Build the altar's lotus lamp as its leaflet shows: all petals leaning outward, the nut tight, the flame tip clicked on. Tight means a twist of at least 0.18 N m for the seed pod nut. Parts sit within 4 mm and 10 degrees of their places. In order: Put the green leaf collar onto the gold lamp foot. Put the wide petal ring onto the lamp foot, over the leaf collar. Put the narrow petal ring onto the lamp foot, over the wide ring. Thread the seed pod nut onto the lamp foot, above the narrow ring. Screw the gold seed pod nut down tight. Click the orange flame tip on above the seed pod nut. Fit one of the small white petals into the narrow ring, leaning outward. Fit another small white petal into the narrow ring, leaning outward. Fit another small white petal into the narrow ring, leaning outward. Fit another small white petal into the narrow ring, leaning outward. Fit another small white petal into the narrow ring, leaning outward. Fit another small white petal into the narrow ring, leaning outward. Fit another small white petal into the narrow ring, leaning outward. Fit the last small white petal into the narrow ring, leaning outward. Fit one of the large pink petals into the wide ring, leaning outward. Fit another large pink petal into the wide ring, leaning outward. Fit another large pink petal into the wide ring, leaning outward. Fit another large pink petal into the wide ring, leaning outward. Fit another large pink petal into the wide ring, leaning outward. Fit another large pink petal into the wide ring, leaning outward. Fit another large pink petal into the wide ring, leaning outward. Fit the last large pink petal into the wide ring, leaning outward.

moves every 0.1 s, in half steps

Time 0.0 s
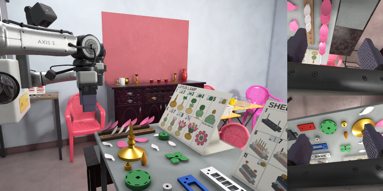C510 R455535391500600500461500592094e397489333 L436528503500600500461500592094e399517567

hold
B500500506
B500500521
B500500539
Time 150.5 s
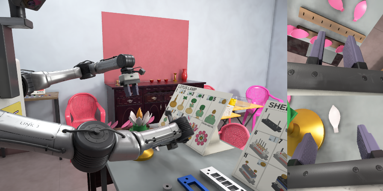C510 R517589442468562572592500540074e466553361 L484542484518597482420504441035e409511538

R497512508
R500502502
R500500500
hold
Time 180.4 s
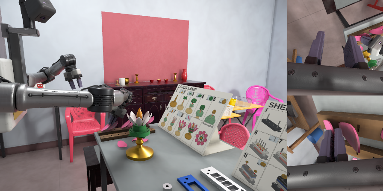C510 R450586501454586480580550534004e456536430 L392540543526597499596474494038e318523590

R504482499 L546526452497492506500
R512472498e502478498 L567540429497488508500
R531460493502502500500 L584550416497486508500
R557448482506502499500 L588552410497486508500
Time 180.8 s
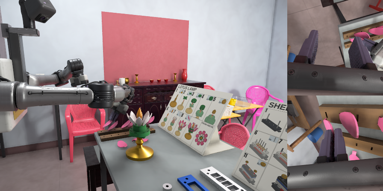C510 R455579500453586481580550534004e456532430 L407549528520598499598480504058e344528589

R581440472509502497500 L587552408497486508500
R594438468511502496500 L584552410497486508500
R597442462511502496500 L586552410499484508500
R593450449509502497500 L586552412499484506500
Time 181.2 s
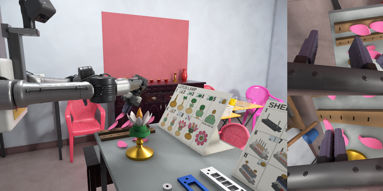C510 R475566492455589489581546536004e459525424 L426560508514599500598486515058e375536577

R587460434507500497500e514472460 L586552410497486506500
R579472417507500497500e521474444 L586552410497486508500
R577478406 L586552410499484508500
R575482402504502499500 L586552410499484506500e578518409
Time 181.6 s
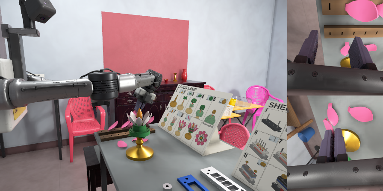C510 R493559473456590493582543538004e463520413 L445572488508600500596492526058e397542559

R575482406 L586550412499486506500
R575484406504500499500 L588550414499486508500
R570486409 L586552416499484506500
R566490413503500496500 L581554417499484506500
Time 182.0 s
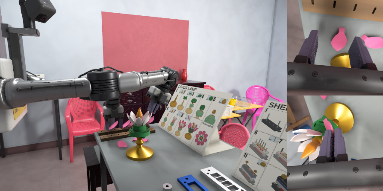C510 R509556453457590496583541539004e465518404 L463583469502600500593498537058e411546536

R546498434 L564550435499488504500
R526506461 L542540462500494502500
R508508485500500500500 L520526485
hold
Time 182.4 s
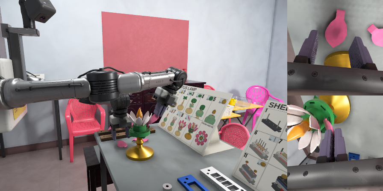C510 R514557445458591497583540539004e465518402 L471591461500600500591500541058e416548521

L502502502498498500500
hold
hold
R502506502502500500500 L502508502
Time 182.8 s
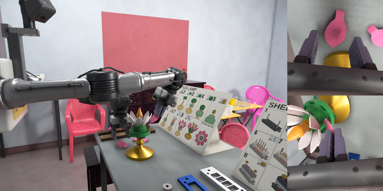C510 R514557445458591497583540539004e465518401 L471591461500600500591500542058e416549521

R504510503 L502516502
R502510500 L502524502
R501508496500500498500 L504528501
R499506494 L502528500
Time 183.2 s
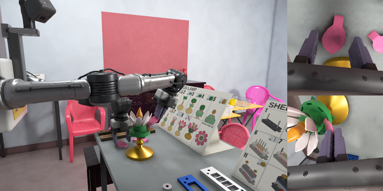C510 R514559445459591497583539539004e465520401 L472596462500600500591500542058e415551521

R501504494 L500524498
R500506498498500500500 L500516500
R500506500496500499500 L500510500
R500504500
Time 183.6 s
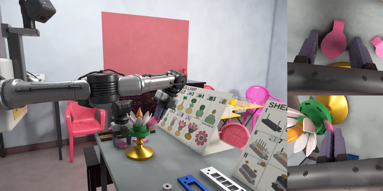C510 R514560445459591497583539539004e465520401 L472599462500600500591500542058e415553520

hold
hold
hold
R499504504489500494500
R497508508479500491500
